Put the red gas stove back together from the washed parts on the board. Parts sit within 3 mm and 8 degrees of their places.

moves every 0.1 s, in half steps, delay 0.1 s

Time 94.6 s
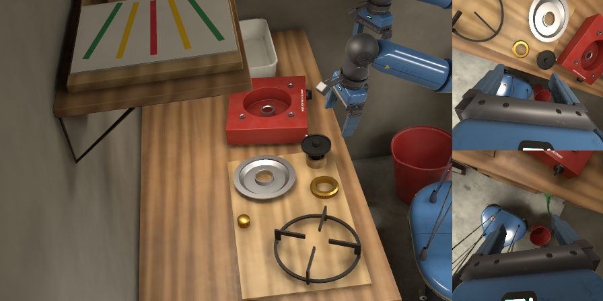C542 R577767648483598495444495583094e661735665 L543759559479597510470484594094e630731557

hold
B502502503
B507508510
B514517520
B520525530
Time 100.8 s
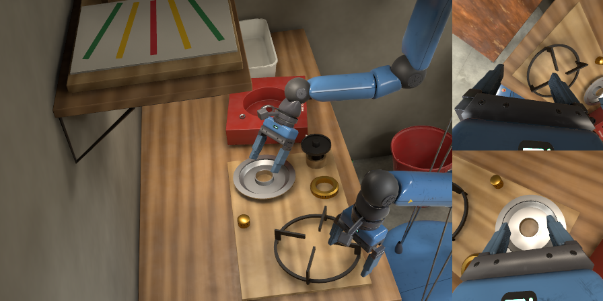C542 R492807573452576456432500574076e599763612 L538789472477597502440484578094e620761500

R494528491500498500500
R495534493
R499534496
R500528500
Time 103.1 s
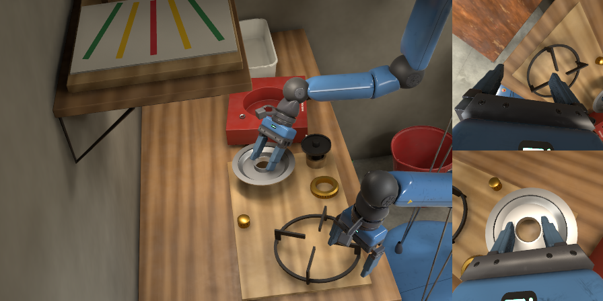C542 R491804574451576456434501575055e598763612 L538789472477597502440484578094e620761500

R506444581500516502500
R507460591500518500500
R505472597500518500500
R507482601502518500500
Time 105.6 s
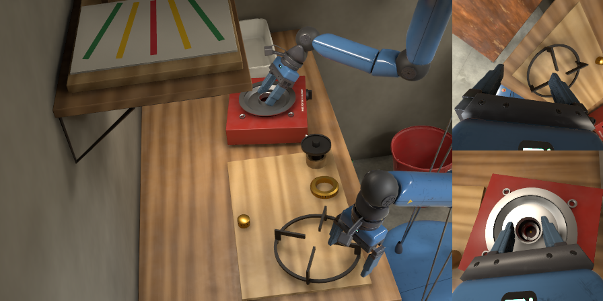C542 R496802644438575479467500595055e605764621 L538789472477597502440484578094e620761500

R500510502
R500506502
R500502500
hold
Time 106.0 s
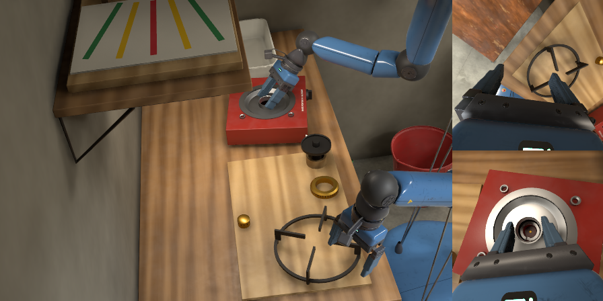C542 R496805644438575479467500595055e604764622 L538789472477597502440484578094e620761500

hold
R500502500500500498515
hold
hold
hold
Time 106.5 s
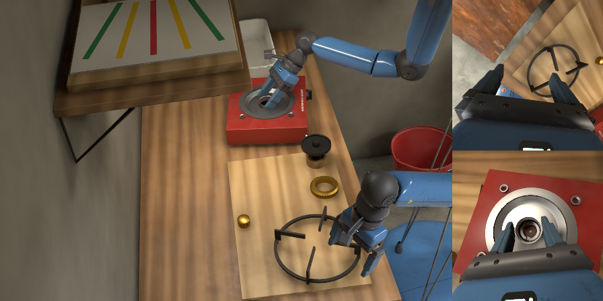C542 R496805644438576479467500595055e604764622 L538789472477597502440484578094e620761500

hold
hold
R500490500
R502476500
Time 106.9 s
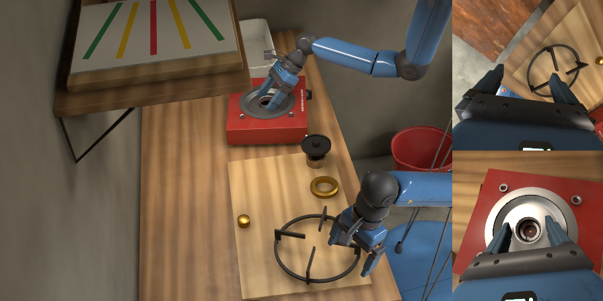C542 R496805644439576479467500595070e604764622 L538789472477597502440484578094e620761500

R505462493505494503500
R514450478513482505500
R521452467521470508500
R523470464529460510500
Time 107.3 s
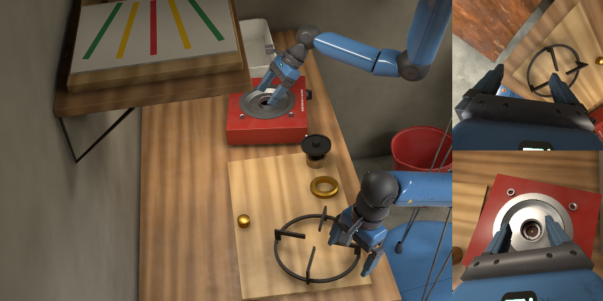C542 R498797642438576479462495592070e606764621 L538789472477597502440484578094e620761500

R523486464532454512483
R520490469532452512500
R518492471530452512482
R518494473530452514500
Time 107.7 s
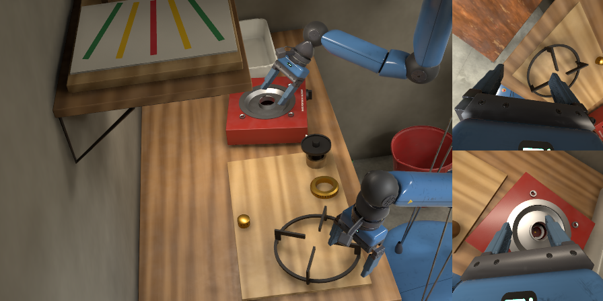C542 R503792634439576476435470570070e610764618 L538789472477597502440484578094e620761500

R518494473532452514485
R518494473532454514500
R518494473530454514500
R518496471530452514500
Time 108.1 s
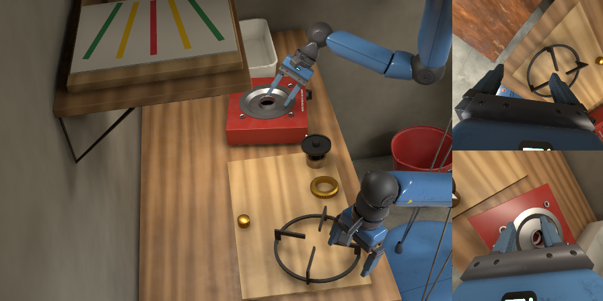C542 R506791628441576473420450534051e614765616 L538789472477597502440484578094e620761500

R518496471529452516497
R518496473529452518500
R518494473529452518500
R520494471529454516500
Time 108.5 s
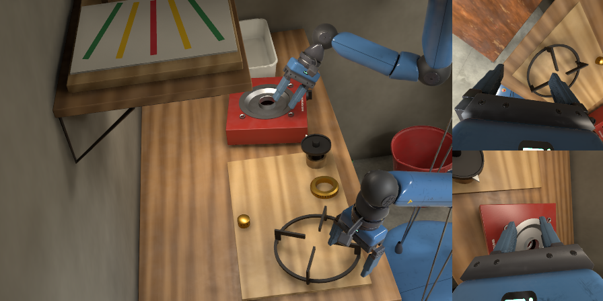C542 R510790622442576469423437491048e618765615 L538789472477597502440484578094e620761500

R518496471529454518497
R518498471529452518500
R518496473529452518500
R518496473529454520500
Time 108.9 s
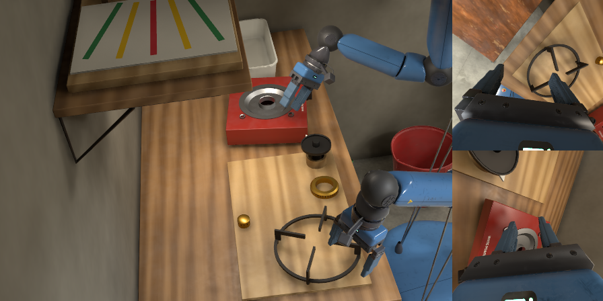C542 R514789615444576466442435451045e622765614 L538789472477597502440484578094e620761500

R520498473527454520500
R520496473527452520500
R518496471526452522497
R518498471526454522500
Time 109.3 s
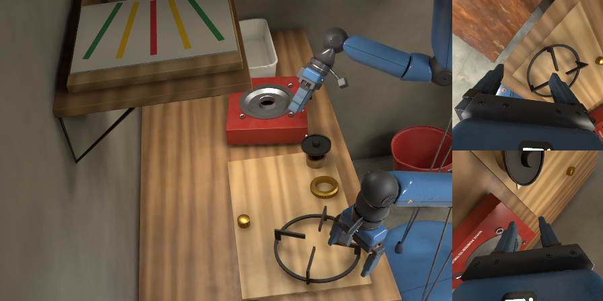C542 R518789609446575462475443422045e625764613 L538789472477597502440484578094e620761500

R518498473528454522500
R520498473528452522500
R520498471526452522500
R518498471526454523500
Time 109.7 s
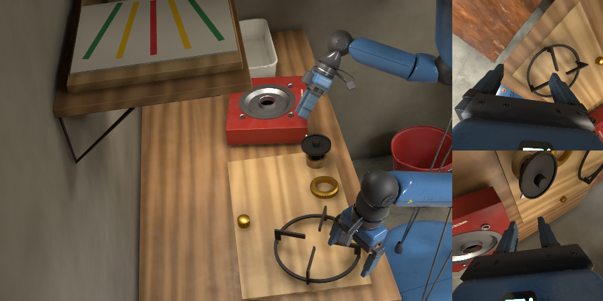C542 R522788603448575459515461409042e629764613 L538789472477597502440484578094e620761500

R518500471526454523500
R523500468524454523500
R525502464522458523500
R526504460518464520500
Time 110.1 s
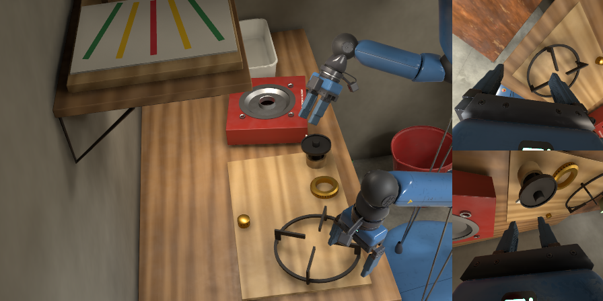C542 R527788596450574455552484416042e633763613 L538789472477597502440484578094e620761500

R523508464514476513500
R517512475507488505500
R509510487502496502500
R503504496
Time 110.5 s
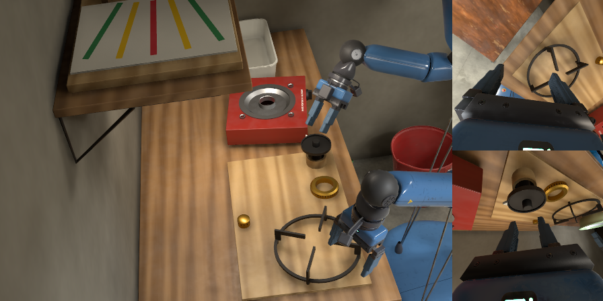C542 R532790588451574454568500427042e639762615 L538789472477597502440484578094e620761500

hold
hold
R497506495
R492514490
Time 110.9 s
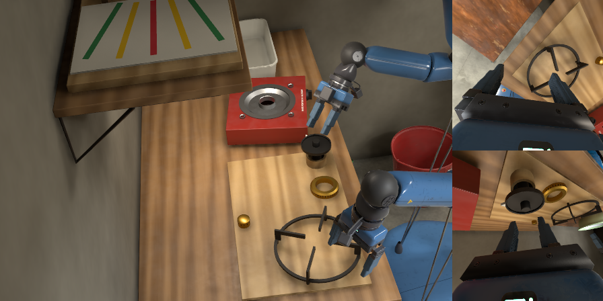C542 R532791588451574454568500427042e639762615 L538789472477597502440484578094e620761500

R490526490
R489536492
R493534495
R498526498
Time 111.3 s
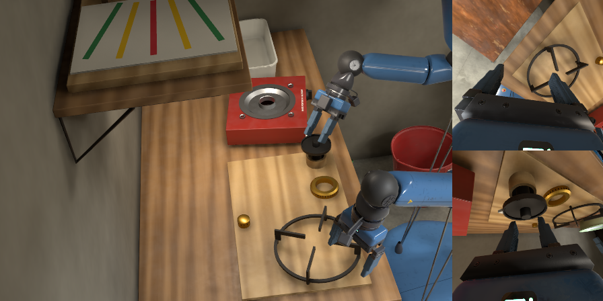C542 R530797586451574454568499427042e638762616 L538789472477597502440484578094e620761500

R502518500
R502512500
hold
hold
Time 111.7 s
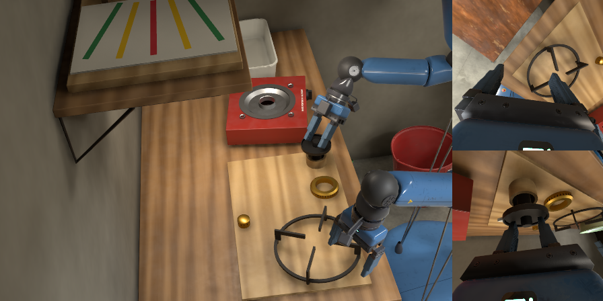C542 R530801585451574454568500427042e638762616 L538789472477597502440484578094e620761500

R500500500500500500460
R500500500500500498460
R500498500500500500460
hold
hold
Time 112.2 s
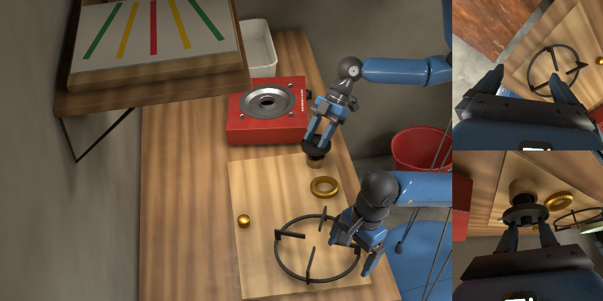C542 R530801585451574454568500427038e638762616 L538789472477597502440484578094e620761500

R500500500500500500469
hold
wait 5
R500486500
R500466500
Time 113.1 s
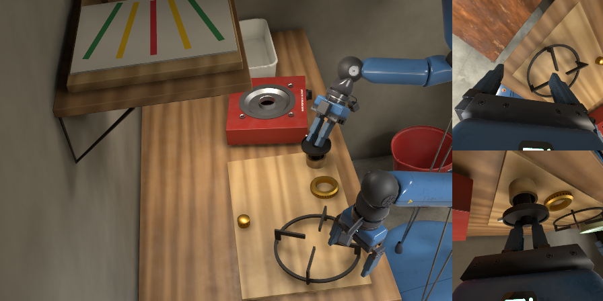C542 R530801585451574454568500427021e638762616 L538789472477597502440484578094e620761500

R498436500502502500500
R497414505500508500500
R485420526500526500500
R471440545500546502500
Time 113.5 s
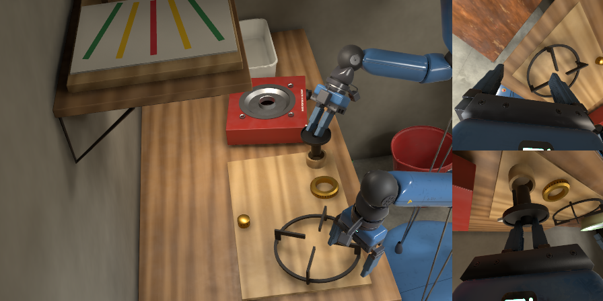C542 R529789586450575456566500425021e636763616 L538789472477597502440484578094e620761500

R465462552500556502500
R465476554500558502500
R467484553500558502500
R469486553500558500500
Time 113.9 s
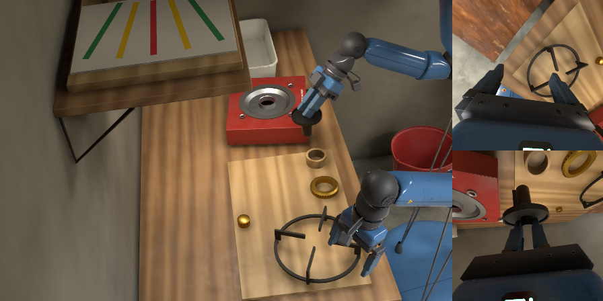C542 R522780597437575479532500405021e634763617 L538789472477597502440484578094e620761500

R471490553500558500500
R471492553500558502500
R473494554500558500500
R473492554500558500500
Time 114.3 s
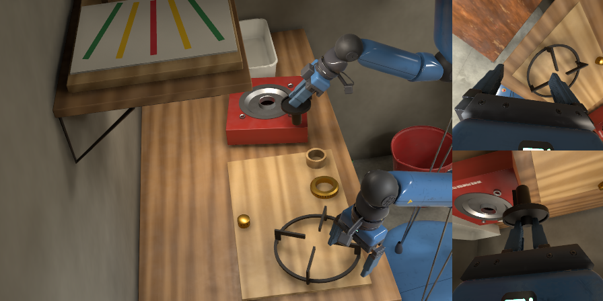C542 R516778609434574508488500401021e628764617 L538789472477597502440484578094e620761500

R475494554500558500500
R475494552500556500500
R478496551500556500500
R478496551500558500500
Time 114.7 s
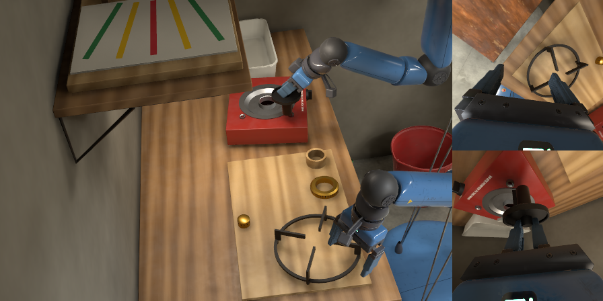C542 R510777621444574536447500416021e615765615 L538789472477597502440484578094e620761500

R480498551500558500500
R480498551500558502500
R478500551500556502500
R478502551500554500500
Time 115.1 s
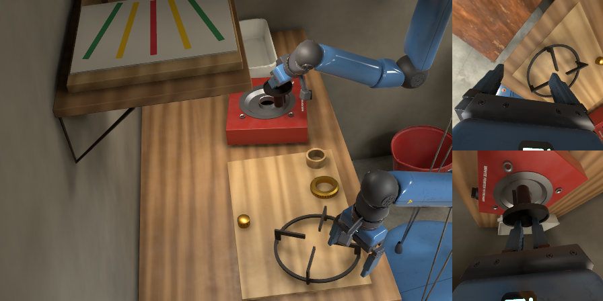C542 R505777633465574557415500447021e599763612 L538789472477597502440484578094e620761500

R475506552500546500500
R474508550500532500500
R481510535500518500500
R490510518
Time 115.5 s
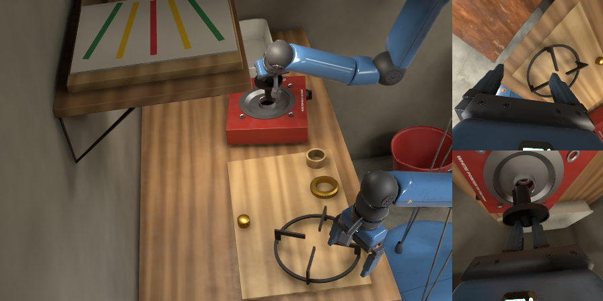C542 R499779645487574566402500480021e584758612 L538789472477597502440484578094e620761500

R497504505
hold
hold
hold
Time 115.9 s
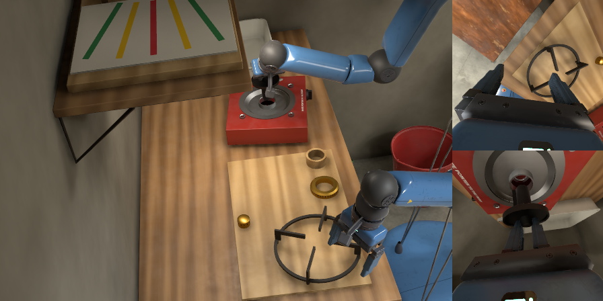C542 R498781647488574566402500482021e582757613 L538789472477597502440484578094e620761500

hold
R502506500
R502518500
R502530500502502500500
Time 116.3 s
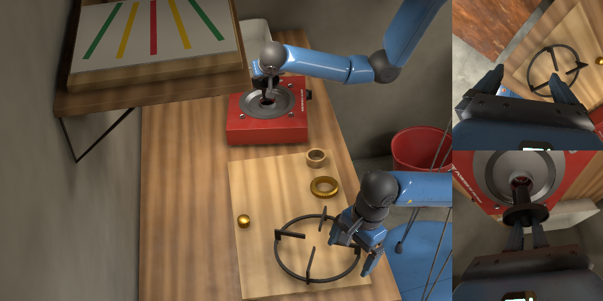C542 R498782647488574566402500482021e582758613 L538789472477597502440484578094e620761500

R502538500
R500536500
R500530498
R502526498500500502500
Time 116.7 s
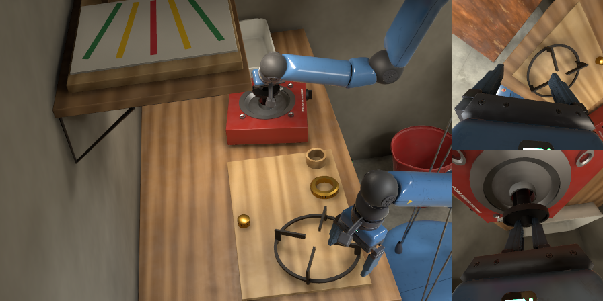C542 R498790647489574567401500483021e584758613 L538789472477597502440484578094e620761500

R502522498
R502520500
R500518500
R500514498
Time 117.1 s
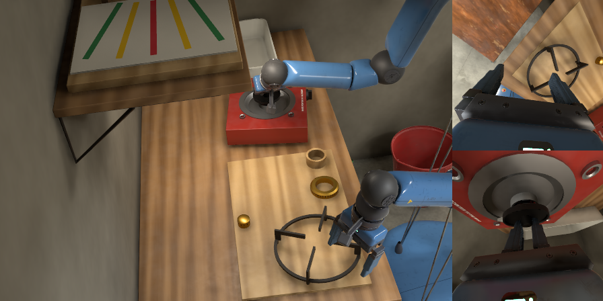C542 R498796647488574566401499483021e585759613 L538789472477597502440484578094e620761500

R500508498
hold
hold
hold
R502502500500500500515
